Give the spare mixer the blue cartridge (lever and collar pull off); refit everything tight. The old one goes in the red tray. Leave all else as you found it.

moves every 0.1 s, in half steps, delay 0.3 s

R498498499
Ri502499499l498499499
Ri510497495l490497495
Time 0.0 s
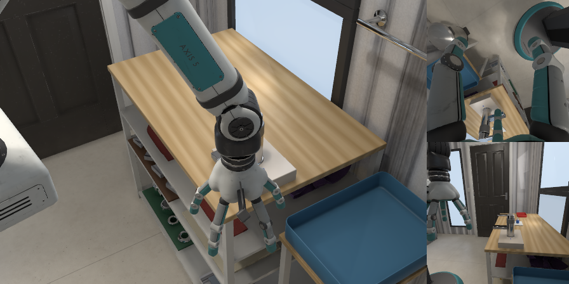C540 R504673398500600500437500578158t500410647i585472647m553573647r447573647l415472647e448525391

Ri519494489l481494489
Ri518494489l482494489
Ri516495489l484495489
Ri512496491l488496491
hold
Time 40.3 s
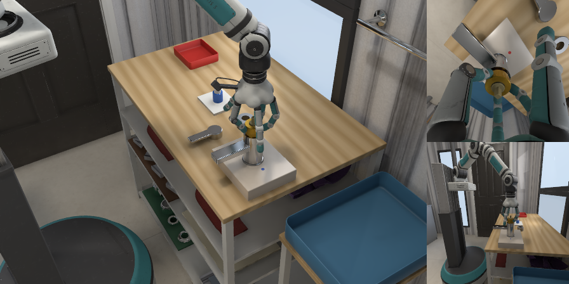C540 R518692493500600500581500558040t500472646i599468640m516524646r483523646l410471645e442561499

R497496501498398499500
R497494501500398500500
R497496501500398500500
R497496501500396500500
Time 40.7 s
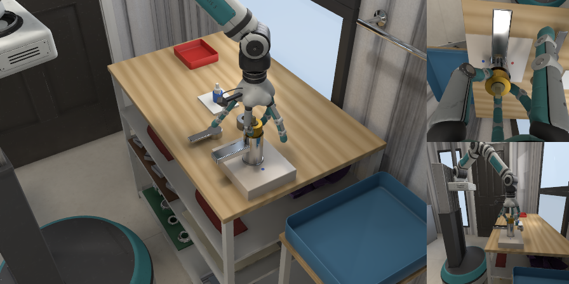C540 R518692493500600500517500599040t500472646i599468640m516523646r483523645l411471645e442561499

R497494501500396500500
R497496501500398500500
R496496499498400499500
R496494499498416499500
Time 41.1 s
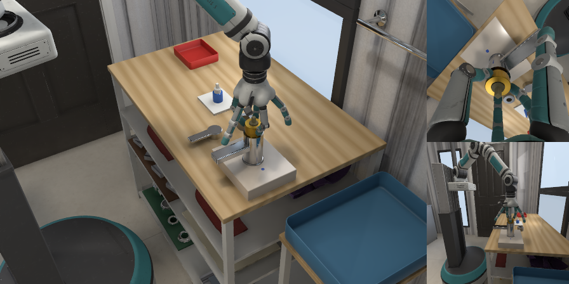C540 R518692493500600500443500582040t500472646i599468640m516523646r484523645l411472645e442561499

R497496501500440500500
R498496499500468500500
R498496499501488498500
R497496501
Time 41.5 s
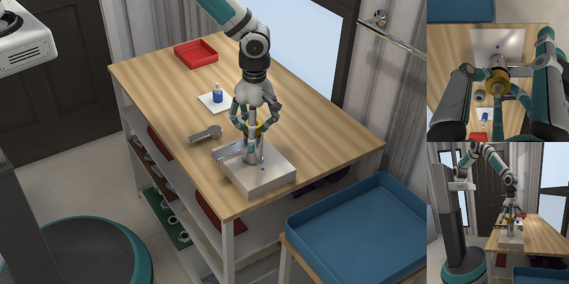C540 R518692493500600500406500533040t500472646i599468640m516523646r484523645l411472645e442561499

hold
Rt500521489m491483491r511485491
R497496501500502500500t500507497m497494498r504495498
Rt500499500m500501500r499500500
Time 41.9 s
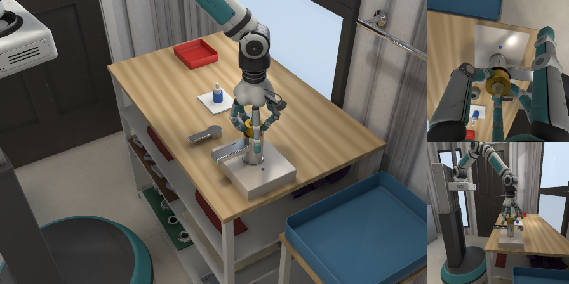C540 R518692493500600500404500528040t500472646i599468640m516523646r484523645l411472645e442561499

Rr499500500
Rm500501500r499500500
Rt500500499r500500499
R498496499500504500500t500498500i501500499m502502500r498502500l498499499
R498496499500524500500t500494500i505498496m504505500r496505500l491497495
R497498501500548500500i509497493m504505500r496506501l487496492
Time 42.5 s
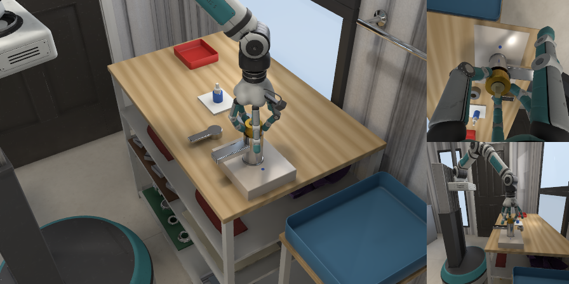C540 R518692493500600500404500529045t500469646i599468640m518525646r482525646l411472645e442561499

R496498502500572500500i508497494m503503500r498504500l483494489
R497498501500590500500r499501500l486495491
R497498501500596500500i507498494l492497494
R496498499500598500500i506498494l494498495
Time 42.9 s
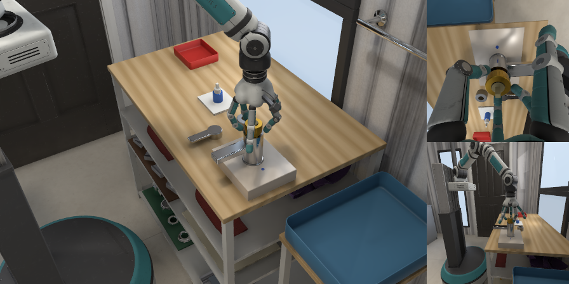C540 R518692493500600500419500559057t500464646i605466636m521530646r479530646l399468638e442561499

R497498501500598500500i504499496
R497496501500598500500i504499496
R497498501500598500500i504499496
R497498501500596500500m499499500r501499500l499500499
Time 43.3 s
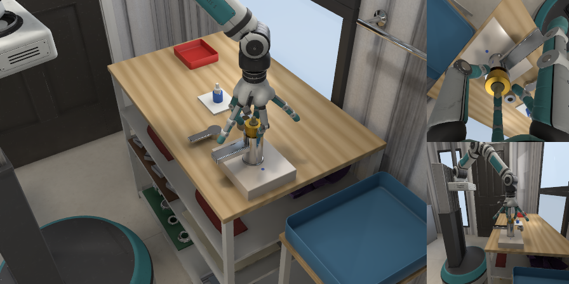C540 R518692493500600500480500598058t500463646i609465633m522530646r478530646l389464631e442561499

R498498499500576500500t500504500m497496500r503497500
R497496501500554500500t500507500m495493500r505494500
R497498501500528500500t500510500m494491500r506492500
R497498501t500503499i503499497m498497499r502497499
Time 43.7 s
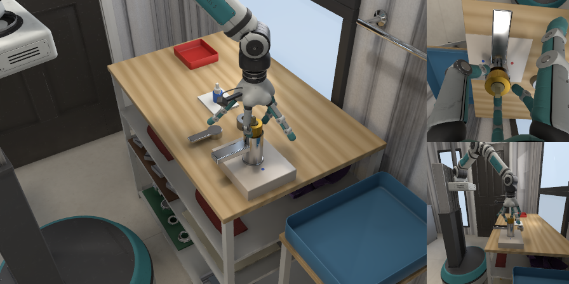C540 R518692493500600500546500589055t500464646i609465633m521529646r479529646l388464629e442561499

Rt500514493i501499499m492489494r508489494l504501504
R497498501500496500500t500527483i499500501m484479485r515479486l506502505
R497496501500478500500t500534478i496501503m481474481r519474481l506502505
R497496501500454500500t500532479i494502505r519475482l506502505
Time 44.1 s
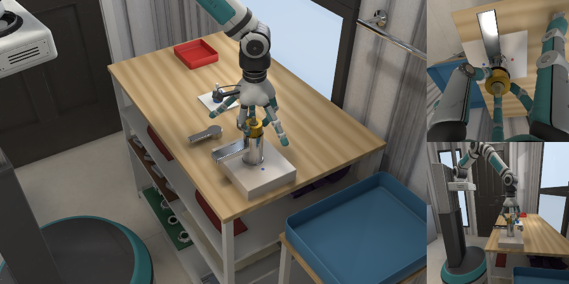C540 R518692493500600500557500582043t500471645i609465633m518524646r483524646l388464630e442561499

R498496499498428499500t500532479i494502505m481475482l506502505
R497494501499410497500i494502504r520475482l506502505
R497494501500404500500i496501503l506502504
R498494499500404500500l506502504
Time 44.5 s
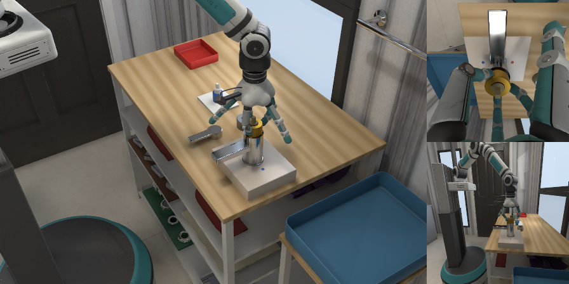C540 R517692493500600500527500596040t500473644i604466637m517523645r483523645l395466636e442561499

R497494501500404500500i497501502
R497494501500402500500i499501501l505502503
R497496501500402500500
R497494501498406499500
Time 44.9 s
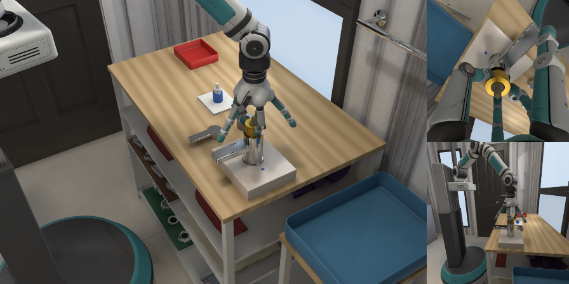C540 R517692493500600500457500590040t500472644i600467640m516523645r482523645l402468641e442561499

R497496501498422499500l503501501
R497498501500440500500
R497494501500466500500l503501501
R497488501r521475482l503501502
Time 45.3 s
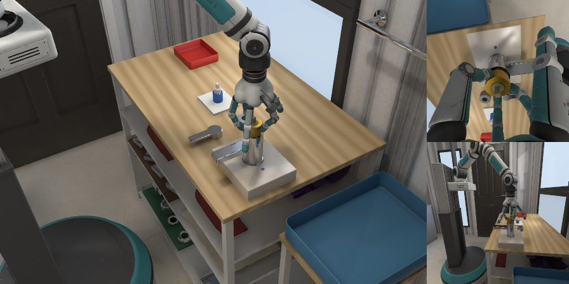C540 R518691493500600499410500543040t500473644i600468640m517523645r483523645l406470643e442560499

R497488501
hold
hold
hold
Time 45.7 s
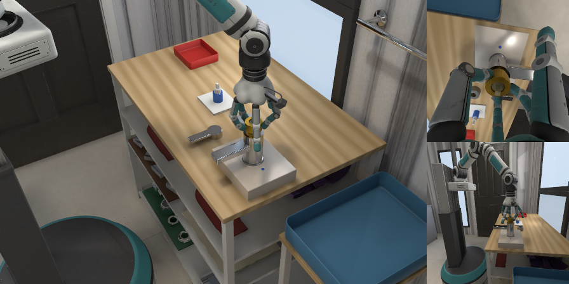C540 R518690493500600499404500528040t500473644i600468640m517523645r483523645l410471645e442559499

hold
hold
R497498501
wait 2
Rt500531480m479476481r520475481l499499499
R497498501
R497494501
R497476501l501500500
R497454501
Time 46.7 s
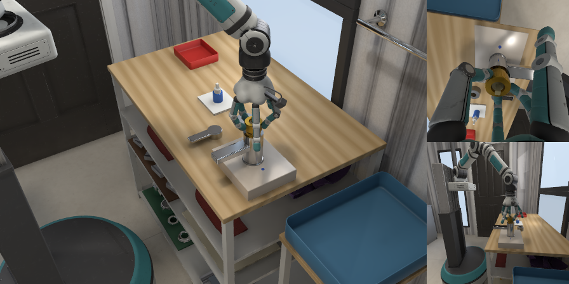C540 R518690493500600500404500529040t500473644i600468640m517523645r483523645l410471645e442560499

R497444501
R496444502
R486460513500506500500
R472478527502514501500
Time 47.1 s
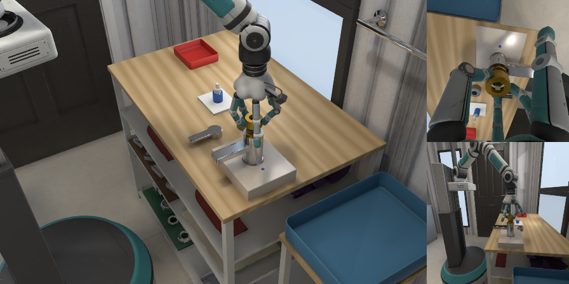C540 R518684493500600499404500529040t500473644i600468640m517523645r483523645l411471645e439554499

R454500546502520501500
R440518558500526500500
R428534572500530500500
R421546579500534500500
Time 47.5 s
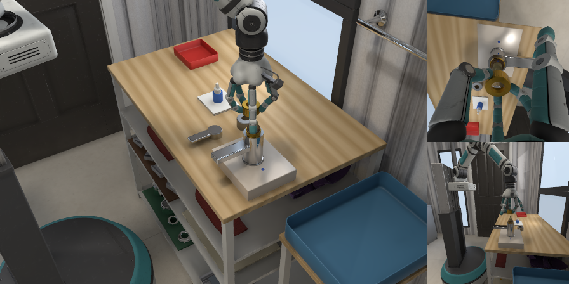C540 R514677497500600500406500535040t500473644i600468640m517523645r483523645l411471645e436548502

R419552582500536500500
R420556581500538500500r522476481
R421560579500538500500
R422562577502538501500
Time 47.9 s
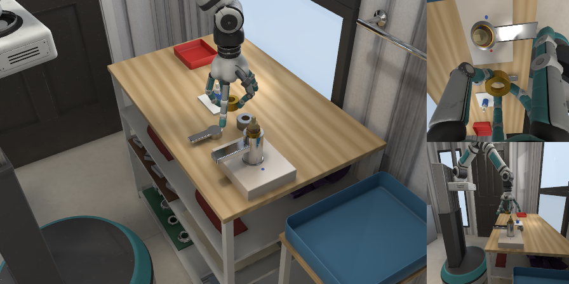C540 R498686513500600500418500557040t500473644i600468640m517523645r483523645l411471645e434545511

R423564576502536501500
R424566574500536500500
R427568574501536498500
R431570569503534499500
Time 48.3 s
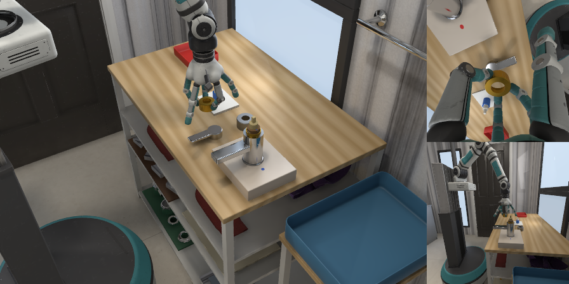C540 R482700531500600500437500578040t500473644i600468640m517523645r483523645l411471645e434548522

R442568559502528501500
R453562547500524500500
R467554531500516500500
R481546516501508498500t500524486m483481487r517481486
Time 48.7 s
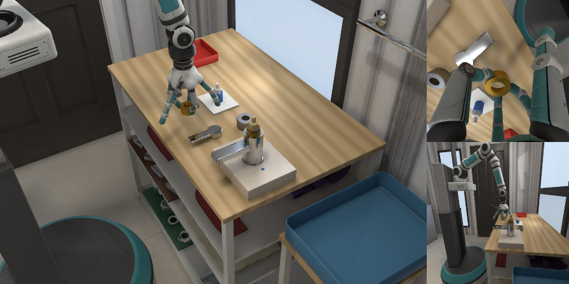C540 R466716546500600500459500591040t500473644i600468640m517523645r483523645l411471645e435558536

R491534506t500509497m494493497r506493497
R497522501t500499500m500500501r500500501
R498510499m500501500r500501500
Rt500500499
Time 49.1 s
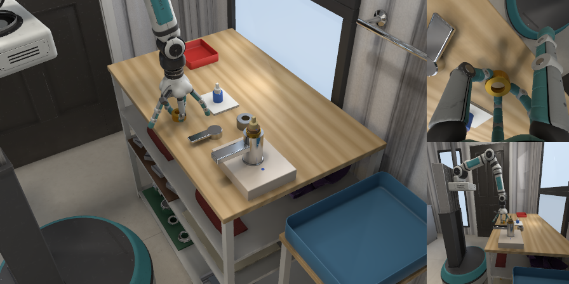C540 R460727553500600499468501595041t500472644i600468640m517523646r483524645l411471645e436567542

Rt500500499m500501499r500501499
Rt500498499m501502499r499502499
Rt500497500m502503500r498503500
R501494498t500498500m501502500r499502500
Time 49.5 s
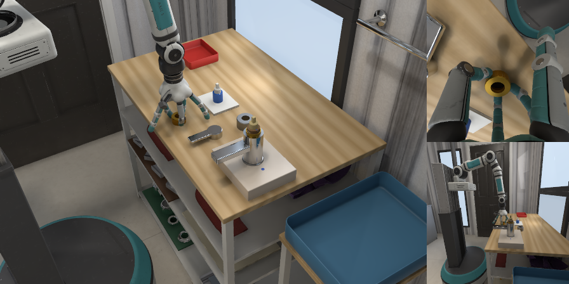C540 R460730553501600500468500595046t500470644i600468640m518525646r482526646l411471645e437568542

R501476498t500495501i504498497m503505500r497504500l492498496
R499456497t500497502i513495489m500500501r499500501l476492484
R504440491t500500502m498498501r501498501
R515428481m498497501
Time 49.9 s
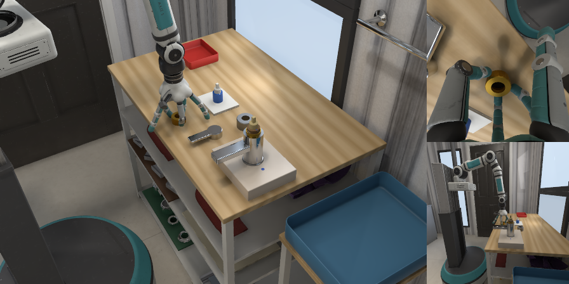C540 R460728553501600500468500595052t500467645i600468640m520528646r480528646l410470644e436566542

R535422463t500504500i504499496m497496500r503496500
R550420445t500504500m498497500r502496500
R562426431t500503499i501500499m498497499r502498499
R567432427t500513495i500501500m493490495r507491495l502501502
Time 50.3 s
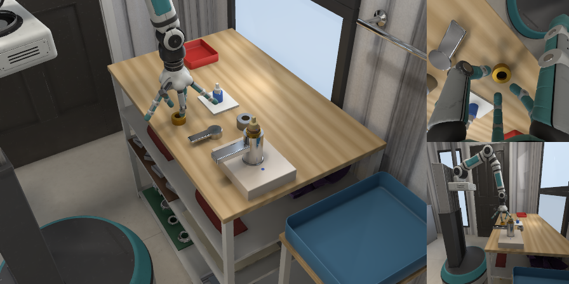C540 R464713549501600500468500595049t500467646i612463630m519526647r481526647l388463630e433554536

R571436425t500502500i503499497m500499500r501499500l500500499
R573440422t500504499i502499498m497496499r503496499l501501501
R575444420t500495503i504498496m503504503r497504503l498500498
R575448420
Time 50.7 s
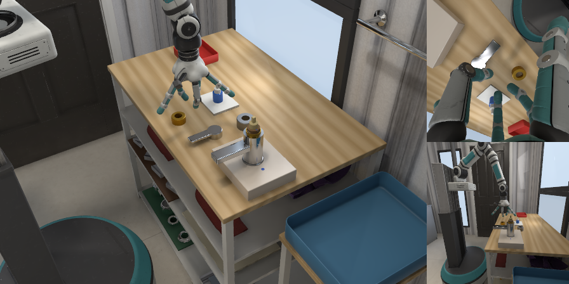C540 R479698534501600500468500595032t500476644i609465633m514519644r486520644l389464631e432545522

R575450420i504499496m502503501
R575454420m501502500
R573458422
R570464424
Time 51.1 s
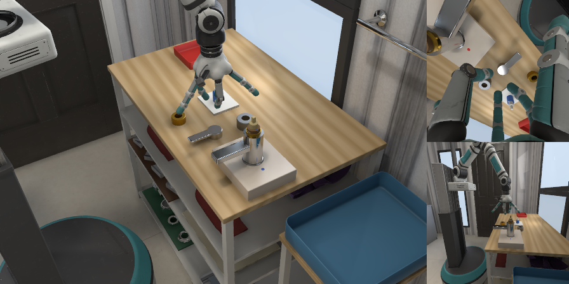C540 R495686516500600500468500595040t500472646i611464631m517523647r483523647l387464629e433543511

R560472434
R550480445
R538494458
R528502471
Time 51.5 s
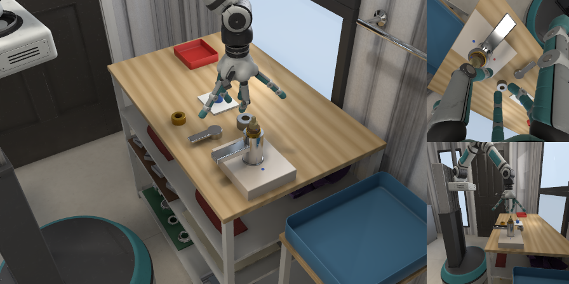C540 R511679500500600500468500595042t500471647i611464631m517523647r483524647l387464629e435547503

R513504485
hold
hold
R496496502500500500500
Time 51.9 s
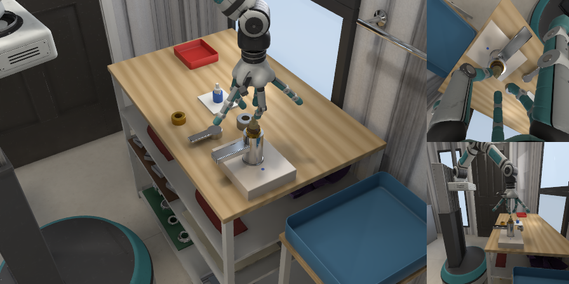C540 R518679493500600500468500595042t500471647i611464631m517524647r483524647l387464629e438552499

hold
hold
R498512499
R498526499
R497536501
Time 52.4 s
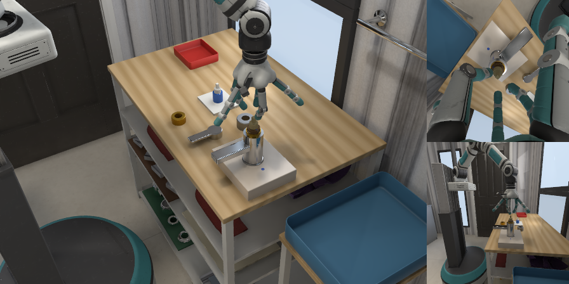C540 R518679493500600500468500595042t500471647i611464631m517524647r483524647l387464629e438552499

R497536501t500502500i502499498m499499500r501498500
R497532501t500505500m497496500r503495500
R497522501t500508500m495493500r505492500
R497510501t500510500m494491500r507491500
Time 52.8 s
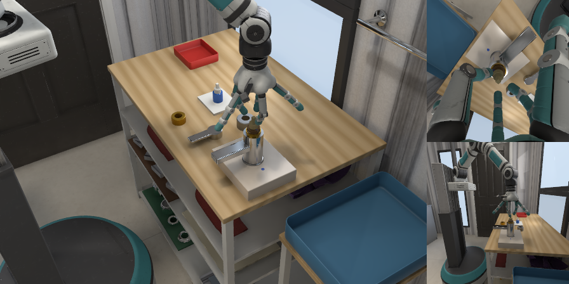C540 R518685493500600500468500595042t500471647i611464631m517524647r483524647l387464629e440557499

Rt500508500m494491500r504495500
R497498501t500505500m497495500r504495499
Rt500501499m499499499r501498499
Rt500514492i499500500m493490493r508489493l503501503
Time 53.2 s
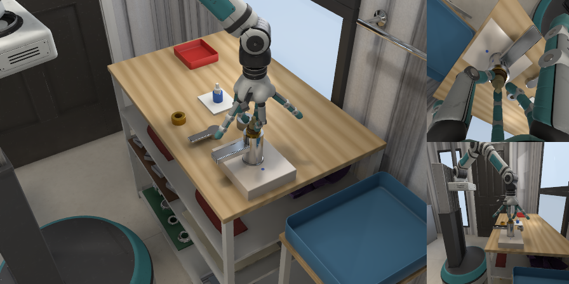C540 R518689493500600500468500595023t500481647i612464630m512517647r488516647l387464629e441559499

Rt500525483i497501503m486481485r514481485l506502505
Rt500527481i494502505m485480484r515480484
Rt500521487i493502505m488484489r512484489l506502505
Rt500521486i494502505m488483488r512484488l506502505
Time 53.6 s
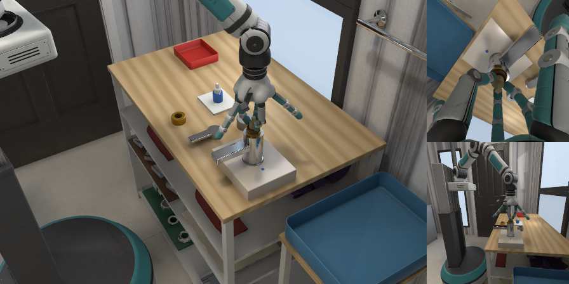C540 R518690493500600500468500595018t500483646i609464633m510514646r490513646l389464631e441559499

Rt500522485i494502504m488483487r513483487l506502505
Ri494502504l506502504
R497494501i496502503l507502504
Ri495502503l507502504
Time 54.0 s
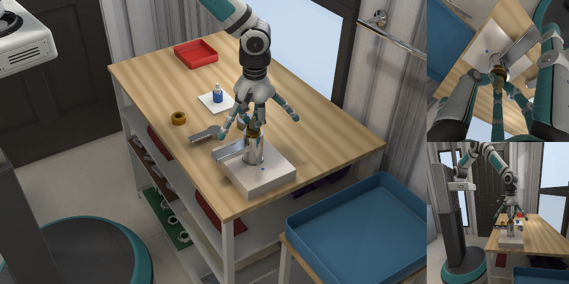C540 R518690493500600500468500595018t500483646i602467638m510514646r490513646l396467637e441559499

Rt500523485m487482487l507502504
Ri498501501l507502504
Rt500524484i497501501m487481486r514482486l506502503
R497488501t500528479m484478482r516478482
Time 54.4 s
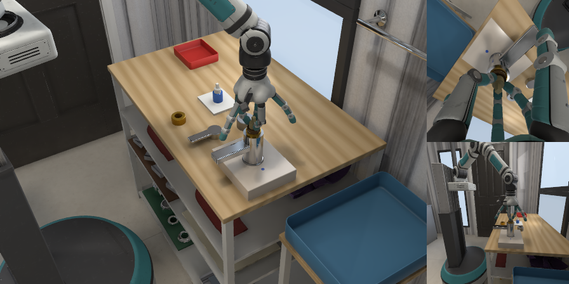C540 R518690493500600500468500595018t500484646i595469642m510514646r490513646l404469642e441559499

R497480501t500531476i497501501m483476479r518476479
R499468502t500530477i496501502r518476480l501500501
R497460501
R498450503
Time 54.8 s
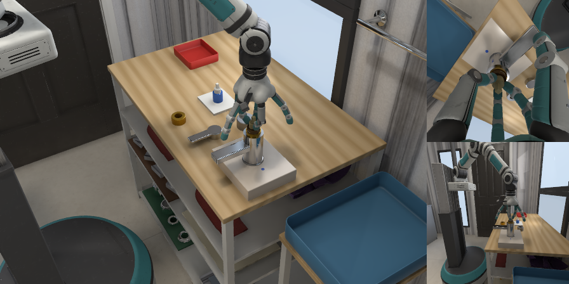C540 R518689493500600500468500595017t500484646i592470644m510514646r490513646l410471644e441558499

R494452508
R489466526
R480494550
R473504574
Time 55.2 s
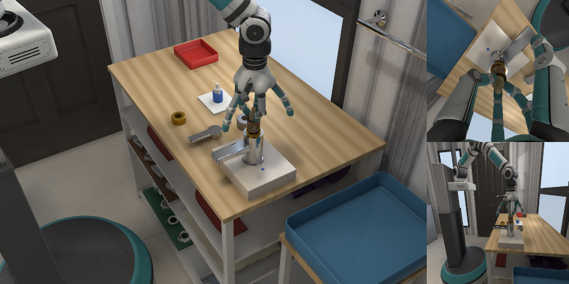C540 R518680494501600500468500595017t500484645i589471645m510514646r491513646l410471645e438552500

R467504594t500526481i499501500m484479483r515480483l502501500
R462504608t500522486m487482487r513483487
R459508612503500499500l501500500
R460510614i501500500l499500500
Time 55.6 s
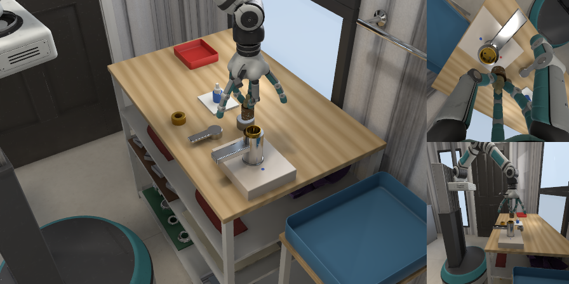C540 R513679509500600500468500595017t500484645i589471645m510514646r491513646l411471645e436549507

R460512614
R459514612
R460514614501500498500
R460514614
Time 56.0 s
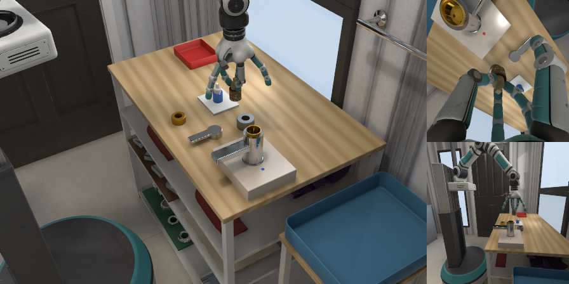C540 R504682534501600501468500595017t500484646i589472645m511514646r491513646l411471645e434547520

R459514612503500499500
R462514612
R462516612503500499500t500523485m486482486
R462518612
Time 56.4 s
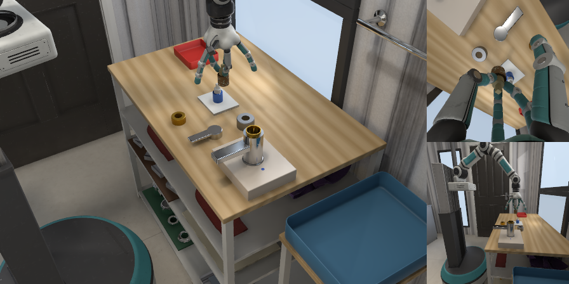C540 R496686559501600501469500595017t500484646i589472645m511514646r491513646l411471645e431548533

R462518612t500524483m485481484r514481485
R462518612503500499500t500521486m487483487r512483488
R462518612
R461518609t500523484m486481485r513482486
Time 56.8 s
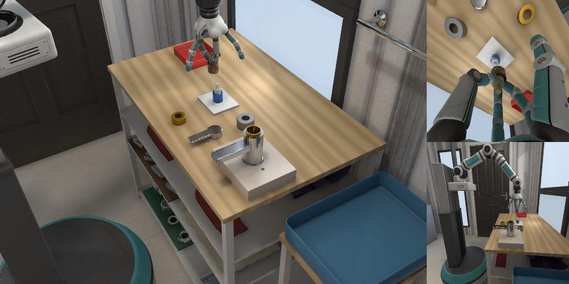C540 R488690584502600502469499595017t500484646i589472645m511514646r491513646l411471645e427553547

R461520609t500523485m486482486
R463520610504500498500t500522486r513483487
R463522610t500523484m486481485r514482486
R462522608t500526482m484479483r515480484
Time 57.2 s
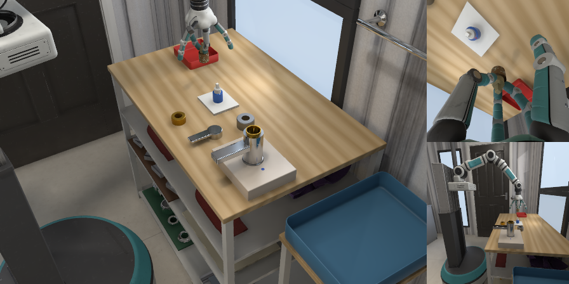C540 R479695609502600502469499595017t500484646i589472645m510514646r490513646l411471645e423561559

R464522604m485479483
R468522595t500522486i499500500m487482486r513483487
R473522581
R478522563
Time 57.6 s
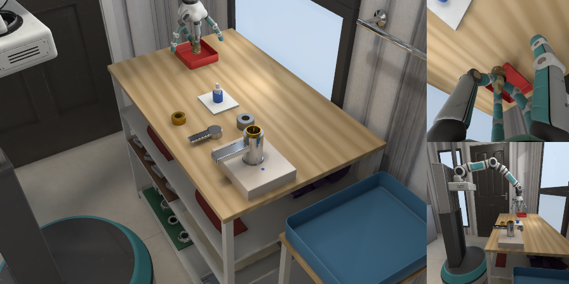C540 R471700634503600503469498595017t500484646i589472645m510514646r490513646l411471645e417574571

R483520546
R489514526
R496506509
R500498500503500499500
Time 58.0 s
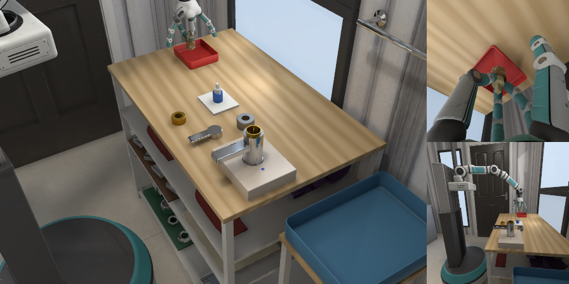C540 R466706649503600503469498595017t500484646i588472646m511514646r491513646l411471645e413589577

hold
hold
R501516496
R501534496
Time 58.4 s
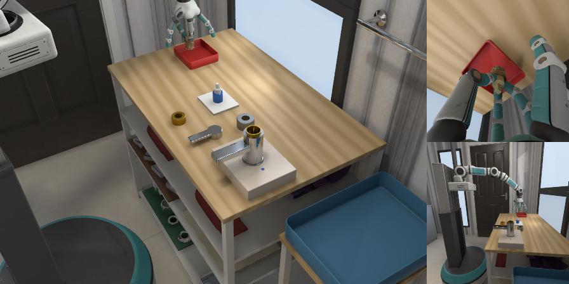C540 R466706651503600504469497595017t500484646i588472645m511514646r491513646l411471645e413591577

R499544494
R499542497t500517490i501500500m490487490r509487491
R499536497t500506497i501500500m496495497r503495497
R499524497t500499500i499500500m501500500r500501500
